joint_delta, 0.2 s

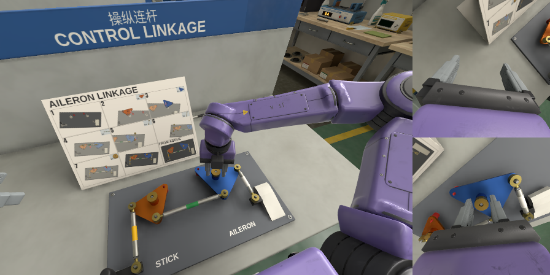R joints 130 48 55 124 85 88 63, 404 -163 71, 0 0 -100, -39 -92 0, 39. L joints 136 88 57 107 -41 -89 173, 492 367 149, 32 -42 -85, -79 -61 0, 94. Torso joints 684. Base. Head -20 46. Camera 126 -28 541, 65 -24 -72, -34 -94 0

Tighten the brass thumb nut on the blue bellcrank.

R507498493501506493156500 B500500500
